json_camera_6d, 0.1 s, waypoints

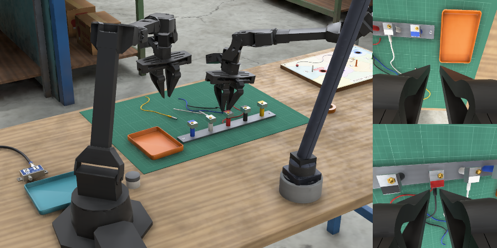R 111 -47 1783, -17 92 34, -84 5 -54, 15. L -57 -85 1699, 0 89 45, -85 23 -46, 15. Camera 818, -1 -89 -45
{"right": {"position": [0.111, -0.047, 1.783], "rotation": [0.516, 0.379, -0.768, -0.840, 0.049, -0.540], "gripper": 0.015}, "left": {"position": [-0.057, -0.085, 1.699], "rotation": [0.519, 0.383, -0.764, -0.855, 0.235, -0.463], "gripper": 0.015}}

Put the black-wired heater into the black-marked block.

{"right": {"position": [0.111, -0.046, 1.784], "rotation": [0.510, 0.379, -0.772, -0.846, 0.057, -0.531], "gripper": 0.015}, "left": {"position": [-0.057, -0.085, 1.699], "rotation": [0.520, 0.387, -0.761, -0.854, 0.234, -0.465], "gripper": 0.015}}
